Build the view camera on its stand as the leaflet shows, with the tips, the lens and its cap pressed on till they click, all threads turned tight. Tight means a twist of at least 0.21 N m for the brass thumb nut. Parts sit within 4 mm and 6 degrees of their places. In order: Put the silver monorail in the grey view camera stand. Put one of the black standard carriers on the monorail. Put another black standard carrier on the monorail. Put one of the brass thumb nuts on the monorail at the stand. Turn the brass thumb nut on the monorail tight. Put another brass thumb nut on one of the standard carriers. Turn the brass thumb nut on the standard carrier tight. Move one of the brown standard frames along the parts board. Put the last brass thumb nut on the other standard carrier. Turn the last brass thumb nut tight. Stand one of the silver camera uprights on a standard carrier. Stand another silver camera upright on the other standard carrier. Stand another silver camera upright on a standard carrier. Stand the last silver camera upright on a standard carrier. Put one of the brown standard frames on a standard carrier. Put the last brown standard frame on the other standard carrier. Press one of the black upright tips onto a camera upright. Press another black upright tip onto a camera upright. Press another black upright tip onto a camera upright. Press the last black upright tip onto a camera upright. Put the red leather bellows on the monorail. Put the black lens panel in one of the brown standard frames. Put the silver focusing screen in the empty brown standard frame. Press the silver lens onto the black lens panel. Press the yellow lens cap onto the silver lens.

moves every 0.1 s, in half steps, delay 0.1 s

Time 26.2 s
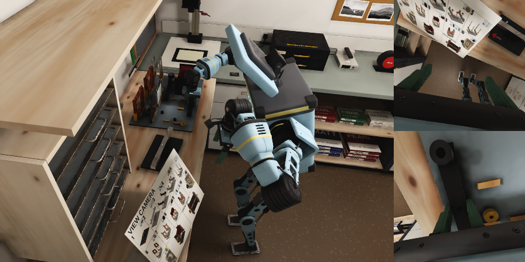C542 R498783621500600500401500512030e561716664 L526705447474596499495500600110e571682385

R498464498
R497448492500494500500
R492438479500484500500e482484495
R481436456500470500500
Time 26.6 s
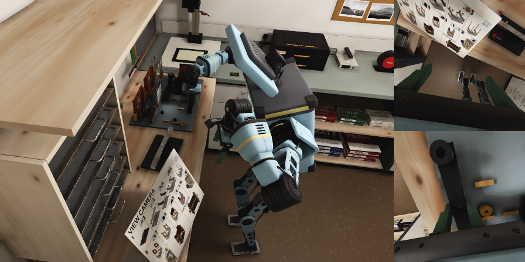C542 R498775619500600500400500508030e561715664 L526705447474596498495500600110e571682385

R473440434500456500500
R466450419500448500500
R463458411500446500500
R463468411500450500500
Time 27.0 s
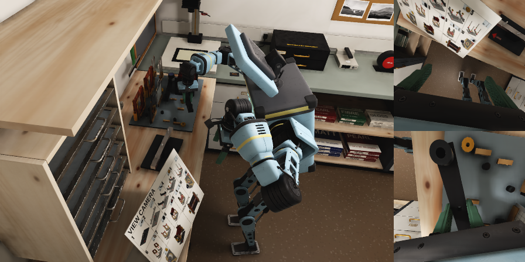C542 R491762602500600500405500469030e545714656 L525705447474596498495500600110e571682385

R463474409500452500500e422498442
R463480407500452500500e425496436
R461484407500452500500e429496430
R461488407500452500500
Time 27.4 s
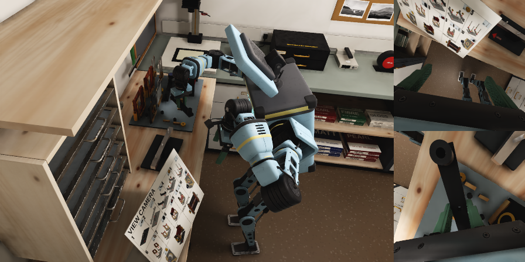C542 R482757581501600500422501437030e528714642 L526705447474596498495500600110e571682385

R461492405500450502500
R461498405500448502500
R461500407500448502500
R465504415500450500500
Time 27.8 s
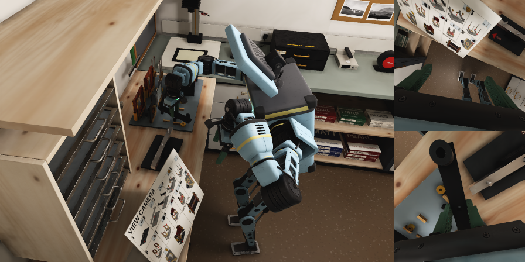C542 R474756560500600500453500412030e516714623 L525705447474596498495500600110e571682385

R470512423498456500500
R476520444498470502500
R485524463500482502500
R493516481500492500500
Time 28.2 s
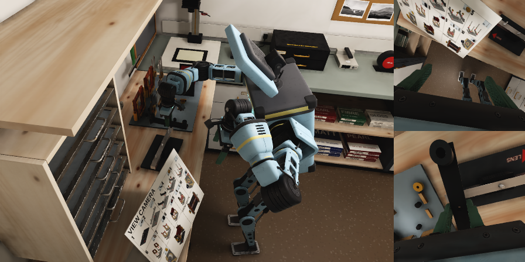C542 R469760547500600500476500403030e511715611 L525705447474596498495500600110e571682385

hold
hold
hold
R500514500e502500502
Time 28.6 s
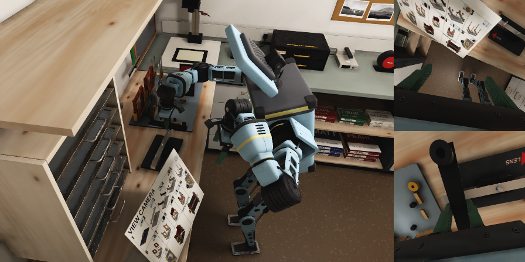C542 R468761547501600500477500403030e511716610 L526705447474596498495500600110e571682385

R500528500
R500530502
R502524502
R502512500
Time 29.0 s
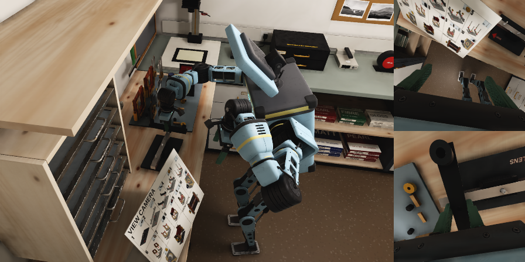C542 R468767547501600500477500403030e511718610 L525705447474596499495500600110e571682384

R500502500
hold
hold
R500508500500500498500
R500518500
